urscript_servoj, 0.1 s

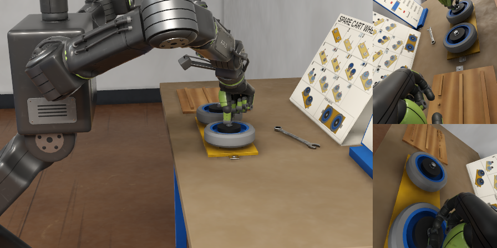R joints 122 38 -127 114 114 -30 -9, 430 -64 52, 1 0 -100, 36 93 0, 2, tips 18 34 105, 19 58 108, 7 45 63, -10 42 56, -22 42 51. L joints 129 80 -120 97 124 -72 -46, 425 370 120, -1 -1 -100, -50 86 0, 11, tips 17 -28 106, 17 -66 108, 6 -44 74, -9 -40 66, -21 -39 59. Torso joints 332. Base. Camera 206 -1455 508, 8 95 -31, 100 -9 -2
servoj([2.1307, 0.6627, -2.2215, 1.9845, 1.9811, -0.5169, -0.1610]) # right
rq_move(249) # right
set_thumb([0.018, 0.034, 0.105]) # right
set_index([0.019, 0.058, 0.108]) # right
set_middle([0.007, 0.045, 0.063]) # right
set_ring([-0.010, 0.042, 0.056]) # right
set_little([-0.022, 0.042, 0.051]) # right
servoj([2.2596, 1.3962, -2.0883, 1.6954, 2.1638, -1.2562, -0.8006]) # left
rq_move(224) # left
set_thumb([0.017, -0.028, 0.106]) # left
set_index([0.017, -0.066, 0.108]) # left
set_middle([0.006, -0.044, 0.074]) # left
set_ring([-0.009, -0.040, 0.066]) # left
set_little([-0.021, -0.039, 0.059]) # left
set_torso([0.332])
set_base([0.000, 0.000, 0.0000])

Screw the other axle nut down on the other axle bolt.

servoj([2.3297, 0.5110, -2.4652, 2.0625, 1.8150, -0.2973, 0.2892]) # right
rq_move(255) # right
set_thumb([0.018, 0.039, 0.103]) # right
set_index([0.020, 0.052, 0.104]) # right
set_little([-0.021, 0.041, 0.052]) # right
servoj([2.2595, 1.3967, -2.0883, 1.6946, 2.1640, -1.2567, -0.8017]) # left
set_thumb([0.018, -0.028, 0.107]) # left
set_index([0.017, -0.066, 0.107]) # left
set_middle([0.006, -0.043, 0.074]) # left
set_ring([-0.009, -0.040, 0.065]) # left
set_little([-0.022, -0.039, 0.059]) # left
set_base([0.000, 0.000, 0.0003])
